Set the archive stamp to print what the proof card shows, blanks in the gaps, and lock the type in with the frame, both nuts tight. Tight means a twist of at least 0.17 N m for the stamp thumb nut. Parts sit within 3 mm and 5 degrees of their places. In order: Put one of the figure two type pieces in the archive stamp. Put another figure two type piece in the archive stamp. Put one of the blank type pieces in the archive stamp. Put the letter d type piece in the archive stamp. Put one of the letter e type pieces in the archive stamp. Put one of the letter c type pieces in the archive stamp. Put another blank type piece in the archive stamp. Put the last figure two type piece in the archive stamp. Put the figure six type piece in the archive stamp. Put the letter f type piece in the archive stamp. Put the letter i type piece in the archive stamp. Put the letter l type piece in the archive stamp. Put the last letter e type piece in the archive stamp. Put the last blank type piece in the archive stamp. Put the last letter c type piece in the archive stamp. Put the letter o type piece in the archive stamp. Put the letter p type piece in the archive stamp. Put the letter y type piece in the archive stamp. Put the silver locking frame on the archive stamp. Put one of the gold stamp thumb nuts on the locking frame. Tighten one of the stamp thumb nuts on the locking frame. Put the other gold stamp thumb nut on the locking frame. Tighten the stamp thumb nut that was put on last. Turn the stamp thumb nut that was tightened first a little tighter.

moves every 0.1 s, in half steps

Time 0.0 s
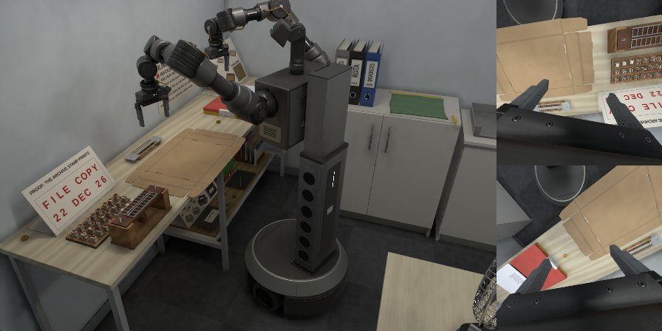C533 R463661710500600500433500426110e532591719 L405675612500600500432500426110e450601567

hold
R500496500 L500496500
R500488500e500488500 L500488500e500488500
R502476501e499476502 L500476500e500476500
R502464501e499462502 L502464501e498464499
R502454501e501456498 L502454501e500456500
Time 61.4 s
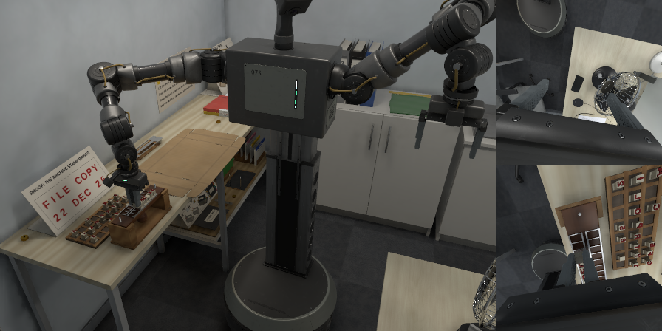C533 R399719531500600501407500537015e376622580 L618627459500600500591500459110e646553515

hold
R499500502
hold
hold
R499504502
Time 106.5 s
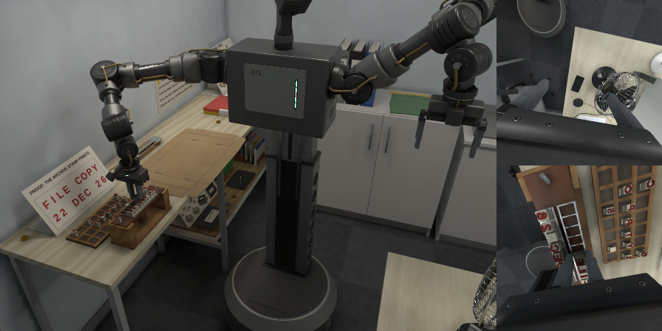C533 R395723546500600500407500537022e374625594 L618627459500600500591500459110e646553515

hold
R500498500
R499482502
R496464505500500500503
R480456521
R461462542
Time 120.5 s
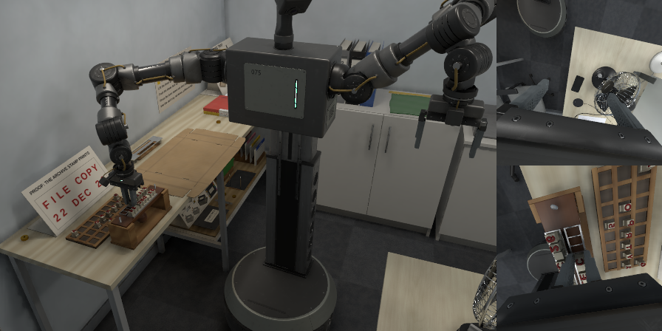C533 R392723538500600500407500537022e375625589 L618627459500600500591500459110e646553515

hold
hold
R500488500
R500466500
R479454499500500500503
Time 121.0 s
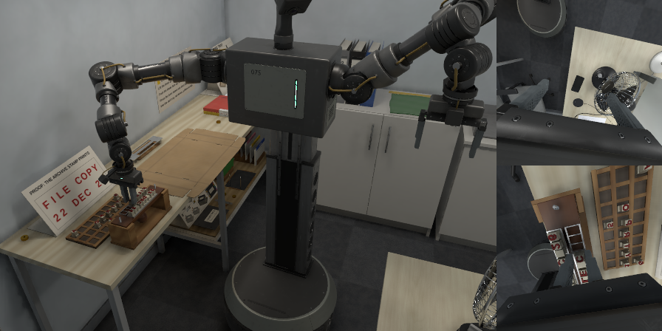C533 R392719538500600500407500536022e374624589 L618627459500600500591500459110e646553515

R442456496
R410478493
R389506491
R389536491e503510486
R396558491e506520470
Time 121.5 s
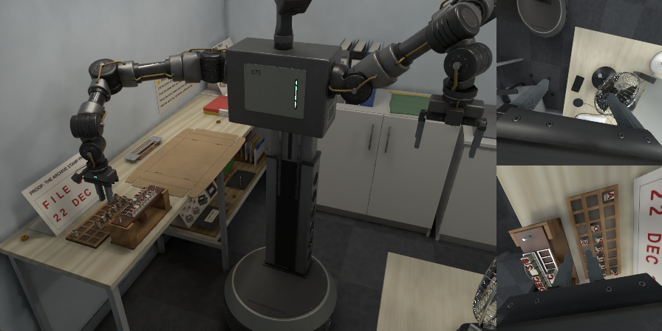C533 R369719536501600500407501537025e374622591 L618627459500600500591500459110e646553515

R412574492e509534461
R432584494e512544458
R456580498
R479562499
R494540500
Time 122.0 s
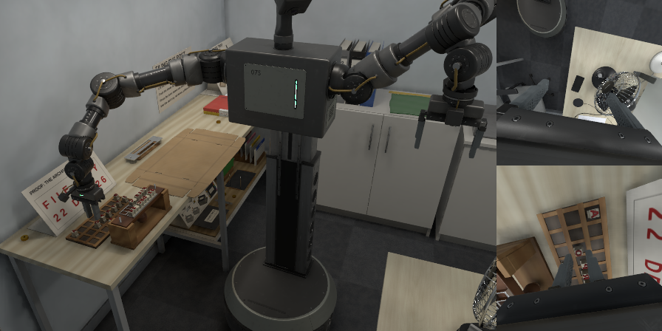C533 R356737535500600500407500537025e377631582 L618627459500600500591500459110e646553515

hold
hold
hold
hold
R503514499
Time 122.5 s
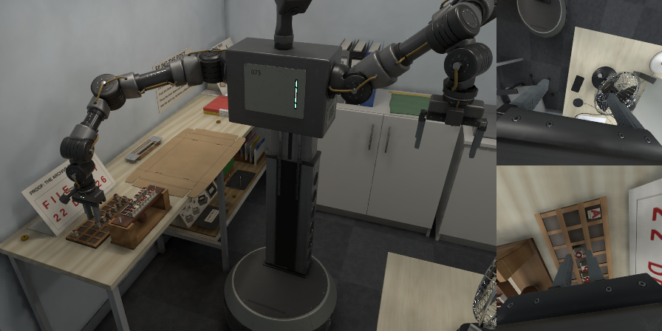C533 R356738535500600500407500537025e377633581 L618627459500600500591500459110e646553515

R504528499
R504534501
R501528503
R502518501
R502510501
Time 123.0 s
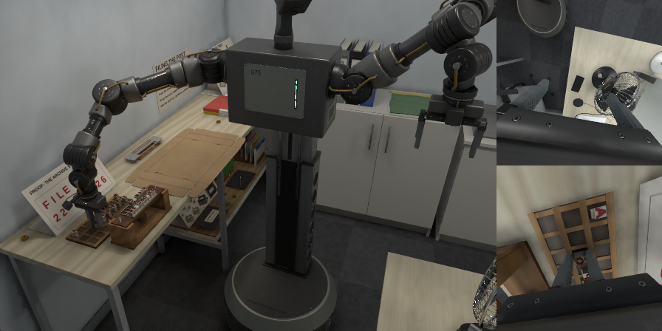C533 R357745535500600500407500536025e378637579 L618627459500600500591500459110e646553515

hold
hold
R500500500500502500483
hold
hold
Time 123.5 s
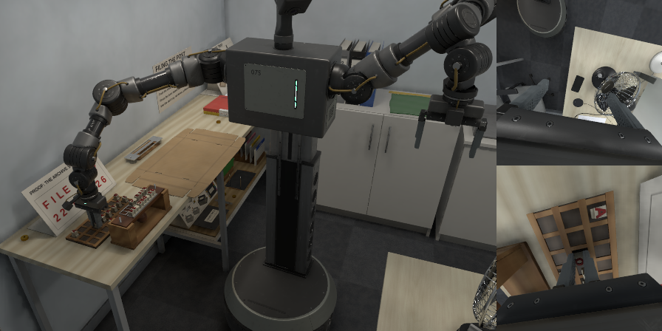C533 R357745535500600500407500537015e378637579 L618627459500600500591500459110e646553515

hold
R500496500
R500478500
R500454500
R506428500
R515410501
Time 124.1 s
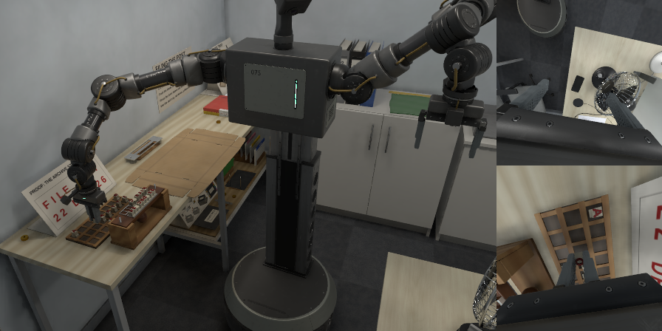C533 R357737535500600500407500537015e377632582 L618627459500600500591500459110e646553515

R534404499
R552408496
R568416497
R580426495e495464515
R592448495503498499500e500470500
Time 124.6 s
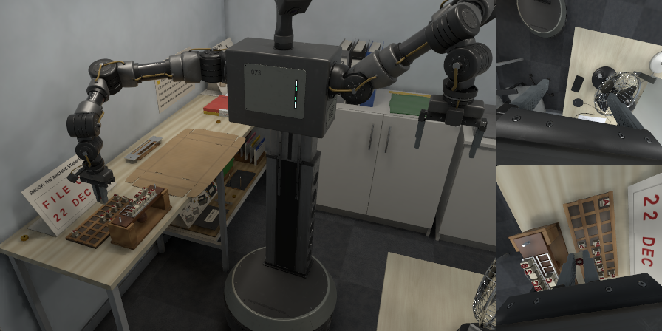C533 R371715535499600499407500537015e374621590 L618627459500600500591500459110e646553515

R599472495
R592504497
R577530498
R547542499
R518540502
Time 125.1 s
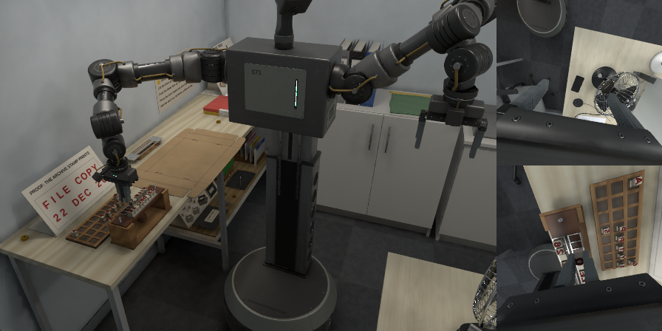C533 R390716534500600501407499537015e375622586 L618627459500600500591500459110e646553515

R503524503
R499508502498500499500
R500500500
hold
hold
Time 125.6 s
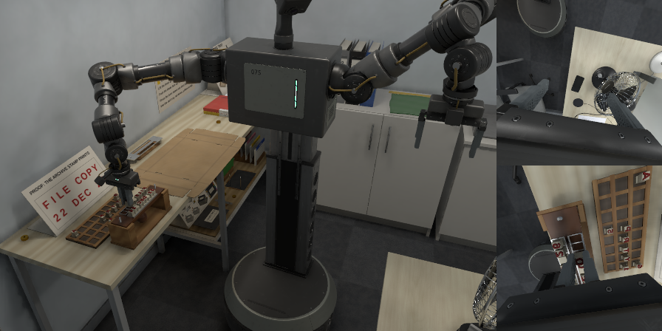C533 R391719534500600500407500537015e375623586 L618627459500600500591500459110e646553515

R500506500
R501510503
R501512503
R499510502
R500512500
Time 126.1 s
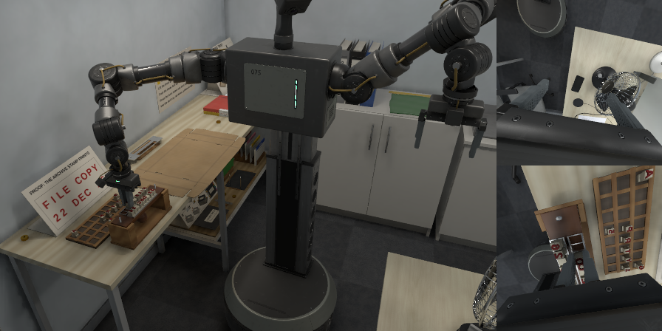C533 R391722534500600500407500537015e375625586 L618627459500600500591500459110e646553515

R500512500
hold
hold
hold
hold
R500500500500500500515
